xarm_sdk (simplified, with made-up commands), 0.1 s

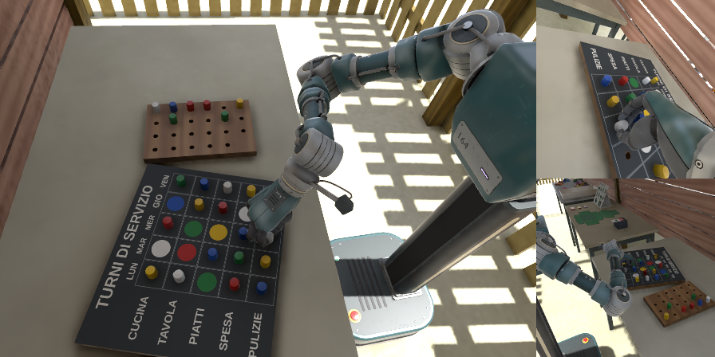R 470 18 46, 0 0 -100, 90 44 0, 13, tips 14 32 124, 24 61 125, 6 60 124, -10 43 56, -22 42 51. Base. Camera 574 315 715, -16 -55 -82, -98 18 7
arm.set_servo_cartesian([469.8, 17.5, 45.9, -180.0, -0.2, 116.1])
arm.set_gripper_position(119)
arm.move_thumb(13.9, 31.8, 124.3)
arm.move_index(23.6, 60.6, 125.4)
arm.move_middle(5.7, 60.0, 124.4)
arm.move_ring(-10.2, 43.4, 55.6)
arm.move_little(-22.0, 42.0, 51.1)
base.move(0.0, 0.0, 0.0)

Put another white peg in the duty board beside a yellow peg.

arm.set_servo_cartesian([469.8, 17.6, 45.4, -179.9, -0.2, 116.1])
arm.set_gripper_position(143)
arm.move_thumb(14.0, 31.0, 124.2)
arm.move_index(23.6, 62.8, 125.5)
arm.move_middle(5.7, 62.1, 124.5)
arm.move_ring(-10.3, 43.7, 55.3)
arm.move_little(-21.3, 41.1, 51.0)
